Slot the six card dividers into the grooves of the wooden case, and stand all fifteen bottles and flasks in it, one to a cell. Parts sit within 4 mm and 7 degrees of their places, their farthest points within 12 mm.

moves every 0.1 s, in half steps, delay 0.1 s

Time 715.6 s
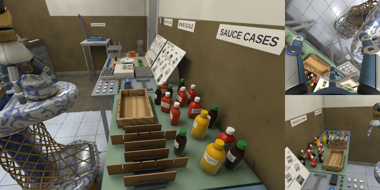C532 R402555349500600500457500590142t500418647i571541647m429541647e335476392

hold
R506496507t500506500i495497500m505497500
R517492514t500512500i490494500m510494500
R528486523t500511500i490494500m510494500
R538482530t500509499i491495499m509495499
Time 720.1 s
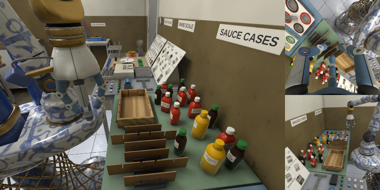C532 R465551314500600500457500590034t500475647i522512647m478512647e394475350

R511502509500504500500
R527510521500508500500
R544530535500510500500
R553548545500514500500
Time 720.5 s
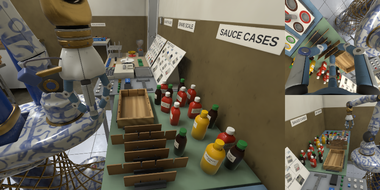C532 R470554318500600500462500592034t500475647i522512647m478512647e399473352

R558562549500516500500
R559568551499516498500
R559570551499516498500
R559570551499518498500
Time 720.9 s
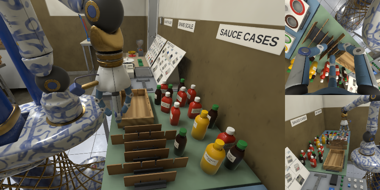C532 R483567329499600500473500596034t500475647i522512647m478512647e415472359

R560574549501518498500
R558574548501516498500
R555572544499514498500
R547568540499514498500
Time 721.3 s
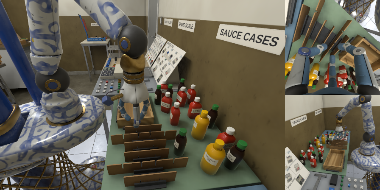C532 R495583339499600500484500599034t500475647i522512647m478512647e435475370

R534556530501510498500
R520542517501506498500
R508522506
hold
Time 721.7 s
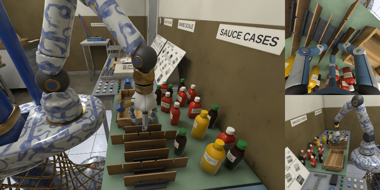C532 R500592343500600500490500599034t500475647i522512647m478512647e445478374

hold
R500498500
hold
hold
R502516499t500505500i495498500m505498500
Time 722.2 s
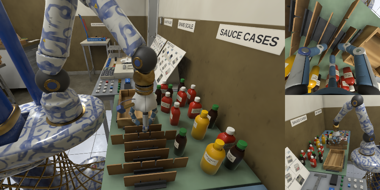C532 R500592343500600500490500599034t500475647i522512647m478512647e445478374

R502534499
R502546499t500505500i495497500m505497500
R500544500t500505500i495497500m505497500
R500532500t500505500i495497500m505497500
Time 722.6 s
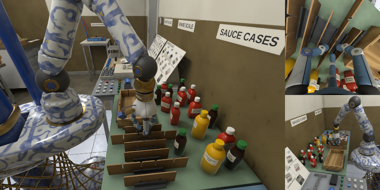C532 R500601343500600500490500599022t500481647i516510647m484510647e451481374

R500518500t500505500i495497500m505497500
Rt500505500i495497500m505497500
Rt500505500i495497500m505497500
Rt500505500i495497500m505497500
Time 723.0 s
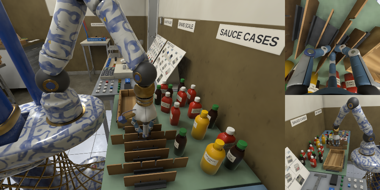C532 R500603343500600500490500599009t500487647i511506647m489506647e453482374

Rt500505500i495497500m505497500
Rt500500499i499499499m506497499
Rt500504498i496497497m504497497
Rt500509495i490493493m509493493
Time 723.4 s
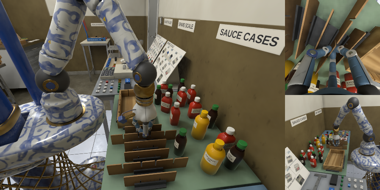C532 R500603343500600500490500599004t500488647i508505647m493505647e453482374

R500496500t500514493i485490490m513491490
R500478500t500514493i484490490m514490490
R501456502500502500500i486490490
R498432515500510500500
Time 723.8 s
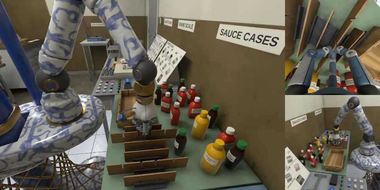C532 R500598343500600500490500600000t500490646i506504646m494504646e449480374

R498420528500520500500t500513493e438474508
R495430539500530500500i487490491
R495452545501536502500
R498470549501538502500
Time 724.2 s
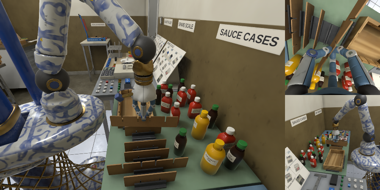C532 R499584351500600500510500599000t500490646i506504646m494504646e437475375

R498480551501540502500
R496488549500540500500
R494494550500538500500m512489491
R494496550502538499500
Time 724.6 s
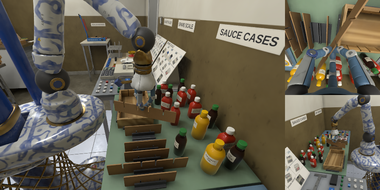C532 R499582361500600499538501593000t500490646i506504646m494504646e432474376

R496498549502540499500
R495502547502540499500
R496504549501538502500
R496504549501538502500
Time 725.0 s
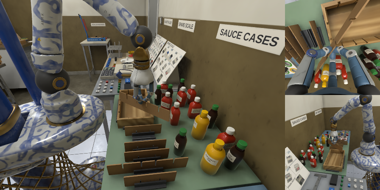C532 R498582371500600499562501578000t500490646i506504646m494504646e430474378

R496504549502538499500i488489491
R495504547502538499500
R496504549502540499500
R496506549500540500500e496506528
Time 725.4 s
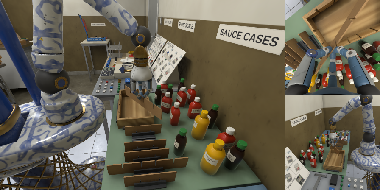C532 R497583382500600500582500557000t500490646i506504646m494504646e429474381

R496506549500538500500
R496506549502538499500
R497508547502538499500
R497510547502538499500
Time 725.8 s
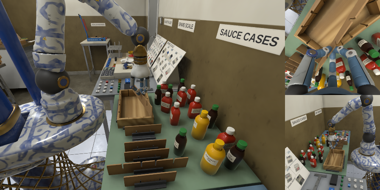C532 R496584392500600500595500532000t500490646i506504646m494504646e429476387

R497510545500534500500
R496510535500526500500t500514492i489489491m511488491
R497510524502518499500
R499506511502510499500
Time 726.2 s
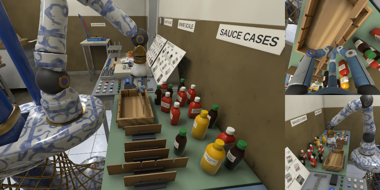C532 R495587400500600500599500512000t500490646i506504646m494504646e429477393

Rt500513493i485491490m515491490
R500500500
hold
R500502500
R499510498499500504500
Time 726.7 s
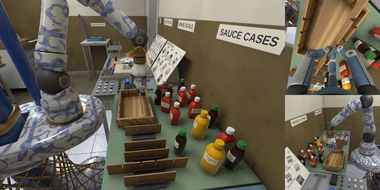C532 R495587400500600500599500510000t500490646i506504646m494504646e429478393

R499520496498498507500
R501526498
R500526500501500502500
R500534500
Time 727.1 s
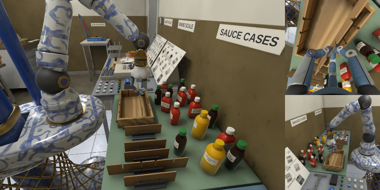C532 R495591400497600499599503511000t500490646i506504646m494504646e433480397

R499542498
R499546498
R500540500
R500532500e514516521
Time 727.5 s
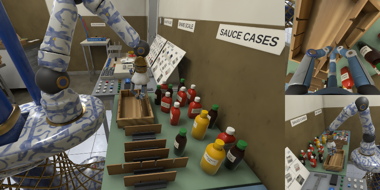C532 R495600400496600499599504511000t500490646i506504646m495504646e437483401

R500522500e510512518
R500512500e506506507
hold
hold
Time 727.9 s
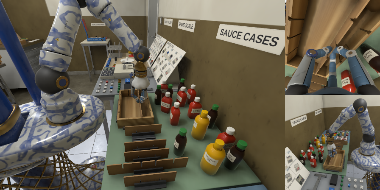C532 R495603400496600499599504511000t500490646i506504646m494504646e438485403

hold
Rt500507496i492495495m508495495
R500502500t500499500i499500500m501500500
Ri501500500m499500500
Rt500499500i501501500m499501500
Rt500498500i502501500m498501500
R500498500t500498500i502501500m498501500
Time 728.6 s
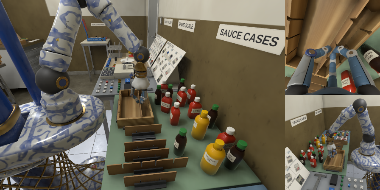C532 R495604400497600500599503511005t500488647i508505646m493505646e438485403

R500478494500498500500t500491500i508504500m492504500
R500456485500492500500t500490500i510505500m489505500
R502454464500480500500t500493500
R506466442500470500500i506503501
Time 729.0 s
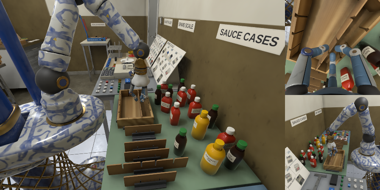C532 R495597396497600500598503518024t500478647i516510646m484510646e436481398

R509478431500466500500
R508484427500464500500
R508488429500462500500i501500500
R508492429500462500500
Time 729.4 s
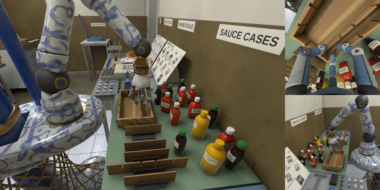C532 R497593381497600500590503543028t500478647i519511647m481511646e437478388

R506494427500464500500
R506494429499464498500
R506496429499462498500
R506496429500462500500
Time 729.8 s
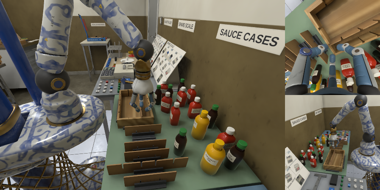C532 R498592366498600500575501566028t500478647i519511647m481511646e439477381

R508498429500464500500
R508498429500464500500e521504486
R506498429499464498500
R506498429499462498500
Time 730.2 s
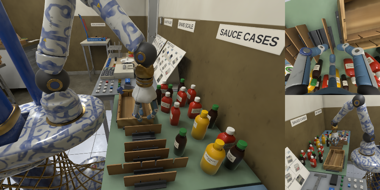C532 R500591351498600500555501584028t500478647i519511647m481511646e443478377

R506500427498462499500
R508502427498462501500
R508502429500464500500
R508502429500464500500
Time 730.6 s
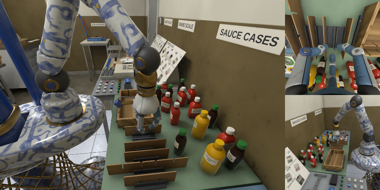C532 R501592336499600500530500595028t500478647i519511647m481511646e448479371

R506504429499462498500
R507508431499462498500
R505510432499464498500
R506514436499468498500
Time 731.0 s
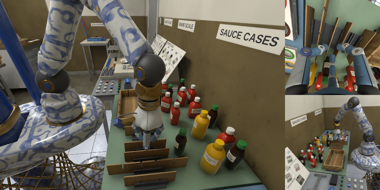C532 R503593321499600501503499600028t500478647i519511647m481511646e454482364

R504520451498476499500
R503522468498484501500
R502514485500492500500
hold
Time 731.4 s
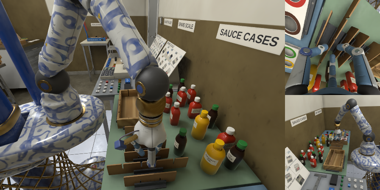C532 R504597313499600500490500599028t500478647i519511647m481511646e458485359

hold
hold
R499514502t500503500i497499500m502499500e508504506
R499526502498500499500t500506500i495497500m504498500
